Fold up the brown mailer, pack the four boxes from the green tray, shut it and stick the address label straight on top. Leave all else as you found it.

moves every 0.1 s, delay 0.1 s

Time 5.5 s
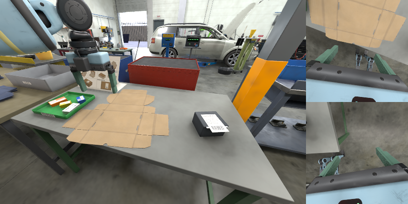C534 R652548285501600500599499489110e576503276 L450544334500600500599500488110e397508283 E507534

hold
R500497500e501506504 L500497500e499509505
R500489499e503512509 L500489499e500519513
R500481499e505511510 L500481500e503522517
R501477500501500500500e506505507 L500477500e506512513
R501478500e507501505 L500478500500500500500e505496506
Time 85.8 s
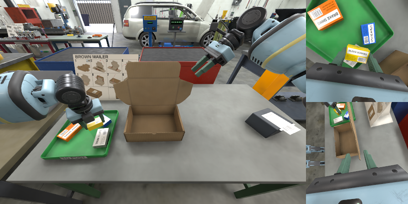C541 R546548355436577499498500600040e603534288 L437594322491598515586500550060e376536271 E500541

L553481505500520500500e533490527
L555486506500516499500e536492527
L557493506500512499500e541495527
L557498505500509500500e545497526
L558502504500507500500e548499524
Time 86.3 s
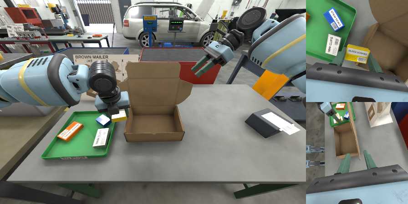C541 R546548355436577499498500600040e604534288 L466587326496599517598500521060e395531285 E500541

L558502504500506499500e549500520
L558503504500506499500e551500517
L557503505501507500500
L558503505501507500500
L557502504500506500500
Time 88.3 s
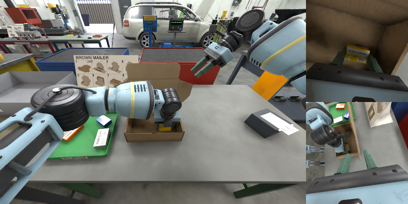C541 R546549356436577499498500600040e604535288 L516613330500599517600500503060e444545298 E500541

L500503500500500500510
L500501500
L500500500
hold
L500495500
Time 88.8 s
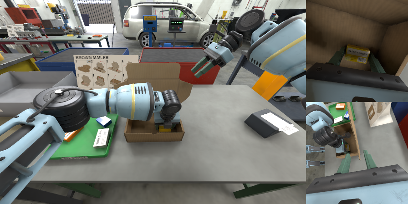C541 R546550356436577499498500600040e604535288 L516615330500599517600500503070e444546298 E500541

L500478500
L499459500
L498449500e497472500
L494451500500501500516e493472499
L477463500500503500500e476479499
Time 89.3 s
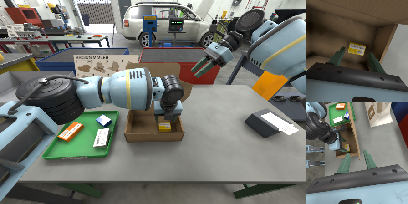C541 R546549356436577499498500600040e604535288 L515597330500599517600500503070e442538298 E500541

L457478499500505500500e457487498
L443491499500507500500e445495495
L439497499500508500500e440498490
L438501498499508500500e441502486
L439502498499508501500e443504482
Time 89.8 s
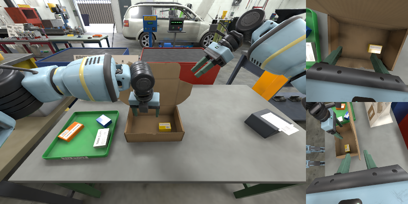C541 R546549356436577499498500600040e604535288 L489589330502598518600500491086e419532296 E500541

L439502498500507501500e446504478
L439502499500507500500e448504474
L439502501500509500500e453504472
L440506505500512501500e458506471
L444511514500517501500e466510474
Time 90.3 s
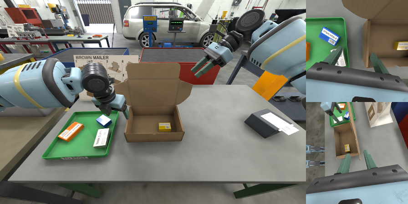C541 R546549356436577499498500600040e604535288 L456590329505598517597500475086e390534283 E500541

L449518522499521500500e477512481
R500501500 L457525523499521500500
L467527519500518500500
L481518512501511501500
hold
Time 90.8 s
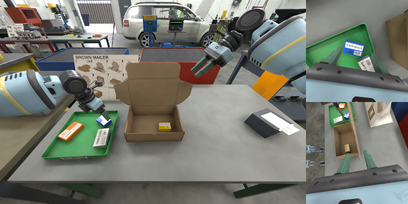C541 R546549355436577499498500600040e604535288 L433601339510599514583499445086e378540273 E500541

hold
hold
hold
hold
L499510500500500500497
L498519500500499500500
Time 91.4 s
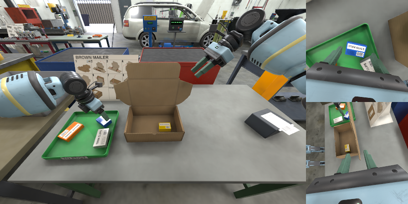C541 R546549355436577499498500600040e604535288 L433601339509599514583500444086e378541273 E500541

L497524500
L498522500500499500496
L499518499
L500512499500500500496
L500506500
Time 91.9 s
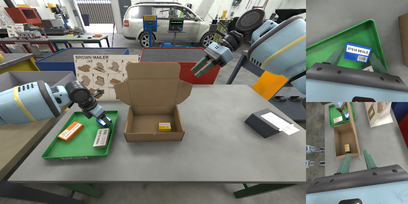C541 R546549355436577499498500600040e604535288 L432612339509599514583500445079e378546273 E500541

L500502500500500500496
hold
L500500500500500500496
hold
L500498500500500500496
L502483499500498500500e499489499
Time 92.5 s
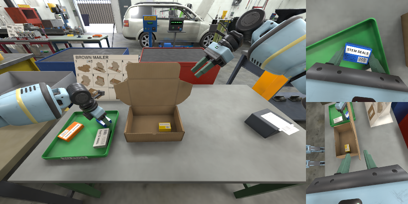C541 R546549355436577499498500600040e604535288 L432613339509599514583500445070e378547274 E500541

L507466497500495500500e499482499
L520458492500487500500e504481504
L534461486500480500506e512482511
L544463486500477500500e520481517
L548468489500477500500e526483521
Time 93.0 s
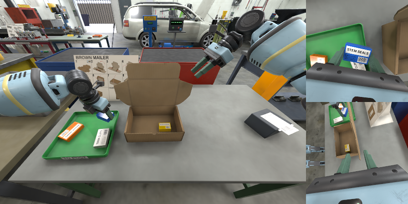C541 R546550356436577499498500600040e604535288 L442596335506598517593501464069e380539275 E500541

L553479495499482500500e537486527
L556490503499487500500e543490528
L558495509500491499500
L559501510500494499500
L559503512501496499500
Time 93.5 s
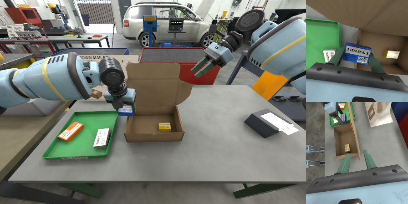C541 R546550356436577499498500600040e604535288 L472588336501599517600500491069e401533289 E500541

L558503512501496500500e555500517
L558502512500495500500e559498513
L558501512500495500500e559501508
L558502512501495500500e562504504
L554502511501496499500e558503499
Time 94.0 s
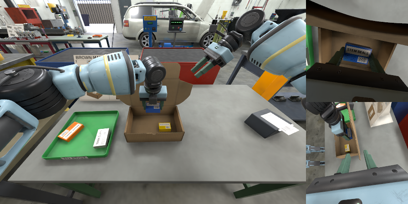C541 R546549355436577499498500600040e604535288 L503589342499599516600501500069e432533298 E500541

L534501507e537504498
Le512502499
L499501501
hold
L499503500
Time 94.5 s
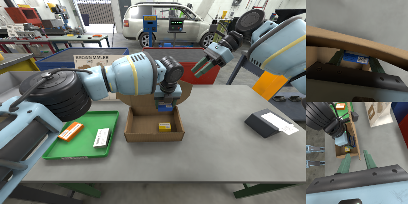C541 R546549356436577499498500600040e604535288 L515590344500599517600500503069e449534297 E500541

L500517500
L500532501
L499540501
L499540500
L500532500e503514500
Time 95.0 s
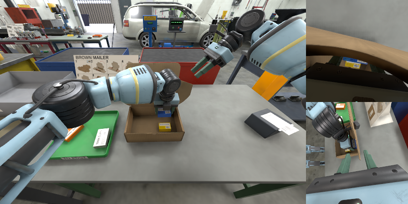C541 R546550356436577499498500600040e604535288 L515603345500599517600500502069e448541298 E500541

L500523500
L500517500
L500516500500499500500
L500509500
L500504500500500500510
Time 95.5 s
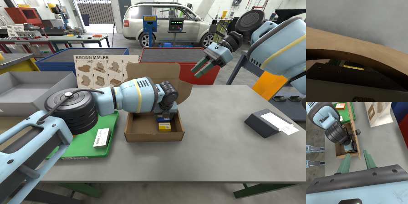C541 R546550356436577499498500600040e604535288 L515614345500599517600500503069e450548298 E500541

L500503500
hold
hold
L500495500
L500478500
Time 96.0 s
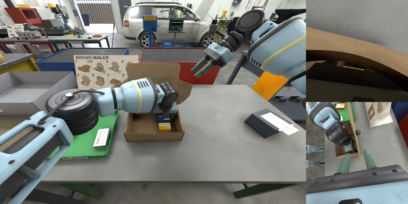C541 R546550356436577499498500600040e604535288 L515615345500599517600500503080e450548297 E500541

L500460500
L499450500e495471500
L495452499500501500520
L479463495500506501500
L462476491500512501500
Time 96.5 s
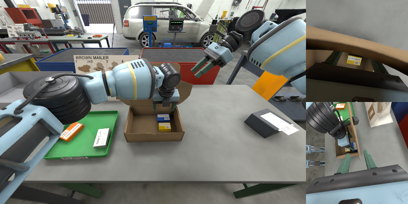C541 R546550356436577499498500600040e604535288 L513593344500598517600500501089e447537298 E500541

L449489489500515500500
L444497487499516500500e436496493
L442502486499517500500e436498488
L442502486500517500500e439502484
L442502486500517500500e440505479
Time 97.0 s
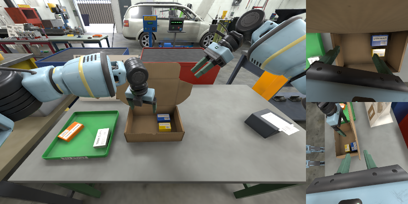C541 R546549355436577499498500600040e604535288 L485589337505598517596500473100e417533295 E500541

L442501486499517500500e444503475
L443503486499518501500e448505472
L445503485500520501500e452505469
L453505483500524500500e460505470
L464507482499528500500
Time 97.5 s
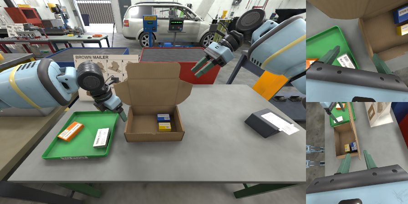C541 R546549356436577499498500600040e604535288 L455590330510598515581500441100e388536281 E500541

L474511481499530501500
L480511482500530500500
L484510482500530500500
L485510483500529500500
L486516485500526500500
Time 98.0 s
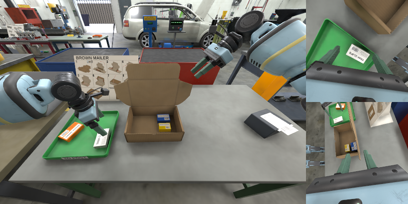C541 R546550356436577499498500600040e604535288 L443596320516598507538500408100e374541269 E500541

L488520488500521500500
L493515492500513500500
hold
hold
hold
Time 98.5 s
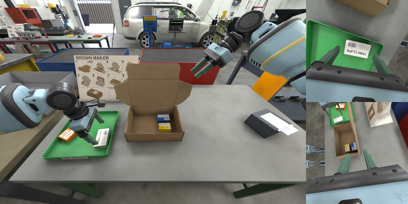C541 R546550356436577499498500600040e604535288 L439602315518598502513500401100e370544265 E500541

hold
L500510500500500501503
L500520499e501503502
L500524498
L499521498500499500496
L499517499
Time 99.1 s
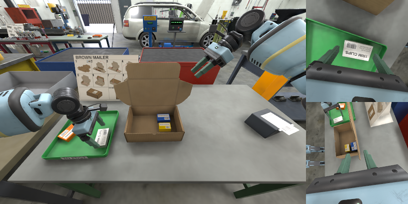C541 R546549355436577498498500600040e604535288 L439608315517599502513500401103e371545265 E500541

L500512500500500499496
L500507500500500500496
L500502500500500500500
L500500500500500500496
hold
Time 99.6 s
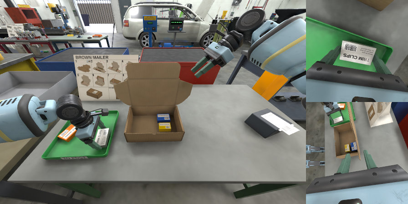C541 R546549355436577499498500600040e604535288 L439613314517599502514500401095e371547265 E500541

L500500500500500500496
L501497500
L502483501500497500500
L503468502500491500496
L506467504500482500500
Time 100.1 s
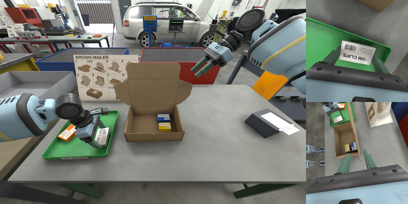C541 R546549355436577499498500600040e604535288 L439611315517598503515500401089e371546265 E500541

L509474505500474500500e505487506
L511479506500470500500
L512480507500469500500
L513482507500470500500
L514482507500470500500
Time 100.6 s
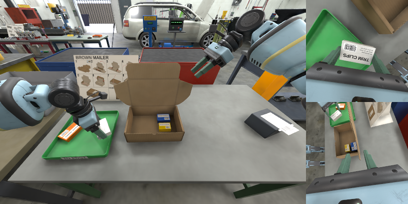C541 R546550356436577499498500600040e604535288 L444597318514598510558500419088e373540268 E500541

L518483507500469500500e517488517
L523485508500469500500e522487521
L535490509500471500500e532489528
L546495509499474500500e540492532
L554499511500477499500e550493534
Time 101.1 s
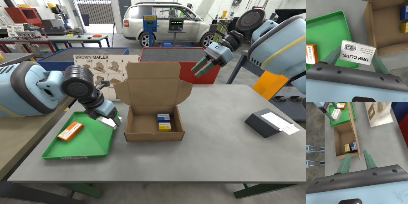C541 R546549355436577498498500600040e604535288 L456588321506599516592501462088e384534278 E500541

L557503510500479499500
L558505510500481500500
L556503510501483500500
L536502505501489500500
hold
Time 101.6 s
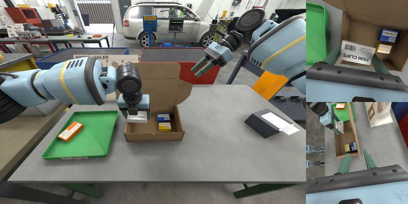C541 R546549355436577499498500600040e604535288 L486589327500599517600501499088e413533294 E500541

L499500500
L498500500500500499500
L500503500
L500517500
L499532500e500513501
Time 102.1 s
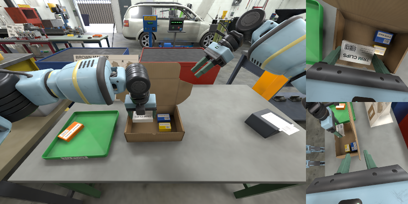C541 R546549355436577499498500600040e604535288 L489590328500598518600500503088e416534295 E500541

L498540500
L499539500
L500532499
L500523500
L500518500
